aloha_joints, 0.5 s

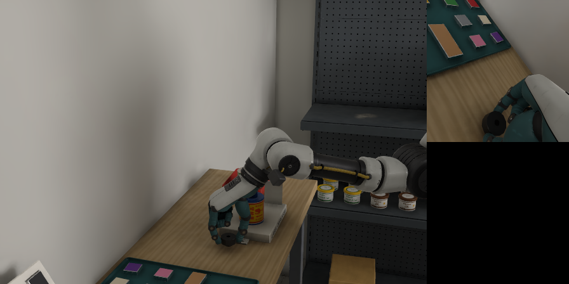R joints 33 4 73 0 -69 5, 619 -269 28, 0 0 -100, 99 -10 0, 16, tips 15 25 124, 16 68 125, 6 43 70, -10 40 62, -21 40 56. Torso joints 418. Base. Camera 861 738 589, -20 -93 -31, -98 21 -2
[0.575, 0.061, 1.276, -0.004, -1.202, 0.088, 0.17, 0.015, 0.025, 0.124, 0.016, 0.068, 0.125, 0.006, 0.043, 0.070, -0.010, 0.040, 0.062, -0.021, 0.040, 0.056, 0.418, 0.000, 0.000, 0.000]

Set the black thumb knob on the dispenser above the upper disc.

[0.587, 0.266, 1.525, 0.427, -1.482, -0.249, 0.01, 0.017, 0.042, 0.120, 0.017, 0.052, 0.121, 0.007, 0.043, 0.065, -0.010, 0.041, 0.058, -0.021, 0.041, 0.052, 0.418, 0.000, 0.000, 0.000]
